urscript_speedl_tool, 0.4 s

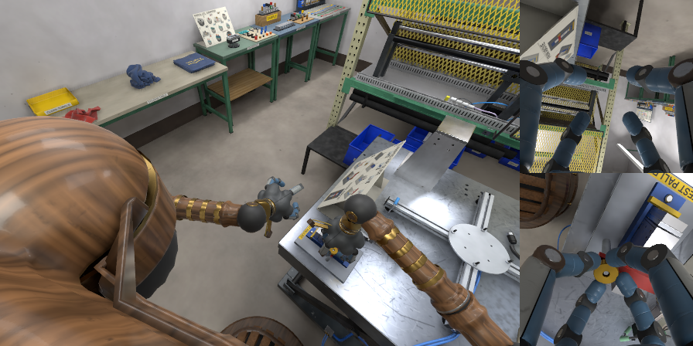R 273 795 312, 0 100 0, 88 0 47, 26, tips 0 -23 178, 21 -8 178, 8 22 177, -23 9 178. L 109 696 488, 47 58 67, -71 70 -10, 72, tips 0 46 179, 46 0 179, 0 -45 178, -45 0 179. Base. Camera 924, 0 76 65, 100 0 0

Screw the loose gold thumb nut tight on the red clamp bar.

speedl(in_tool([-0.023, 0.020, -0.095, -0.01, 0.02, 0.01]), a=5) # right
rq_move(208) # right
set_thumb([0.000, -0.017, 0.001]) # right
set_index([0.022, 0.012, 0.001]) # right
set_middle([-0.008, 0.018, 0.003]) # right
set_ring([-0.015, -0.010, 0.002]) # right
speedl(in_tool([0.000, 0.000, 0.000, 0.00, 0.00, 0.00]), a=5) # left
rq_move(161) # left
set_thumb([0.000, 0.000, 0.000]) # left
set_index([0.000, 0.000, 0.000]) # left
set_middle([0.000, 0.000, 0.000]) # left
set_ring([0.000, 0.000, 0.000]) # left
set_base([0.000, 0.000, 0.000])
